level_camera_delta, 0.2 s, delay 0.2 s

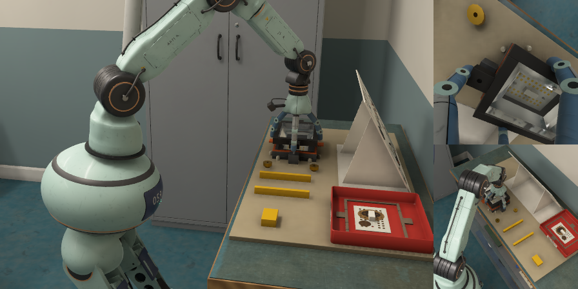R 253 542 1580, -1 100 0, 20 0 98, 138, tips 0 -65 150, 73 34 145, -76 37 143. Base. Camera 617, 0 33 94, 100 -1 0

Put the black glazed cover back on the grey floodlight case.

R500518500501500500485t500519501i428485497m570486500 B500500500
